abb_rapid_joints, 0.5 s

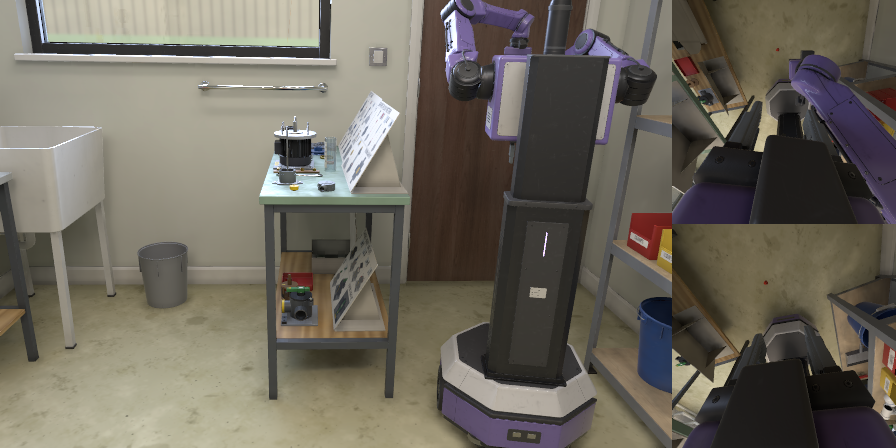R joints 119 -10 25 81 -14 -48 54, 521 -31 818, 0 0 -100, 0 -100 0, 56. L joints 139 11 55 80 111 100 -172, 502 29 1127, 0 1 -100, -21 -98 -1, 60. Torso joints 732. Base. Camera -1709 392 1248, 94 13 -32, 15 -99 2
T_ROB_R: MoveAbsJ [118.8,-10.3,25.3,81.4,-13.9,-48.2,54.2], vmax, fine, tool0;
T_ROB_R: g_MoveTo 56.1;
T_ROB_L: MoveAbsJ [139.1,10.6,55.4,79.9,110.6,100.0,-172.3], vmax, fine, tool0;
T_ROB_L: g_MoveTo 60.0;
Set_torso [731.5];
Set_base [0.0,0.0,0.0];

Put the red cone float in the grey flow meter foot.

T_ROB_R: MoveAbsJ [119.8,-10.3,25.4,82.7,-14.1,-47.4,54.4], vmax, fine, tool0;
T_ROB_L: MoveAbsJ [139.8,10.9,55.6,80.9,110.6,99.8,-171.6], vmax, fine, tool0;
Set_base [82.9,3.9,5.6];
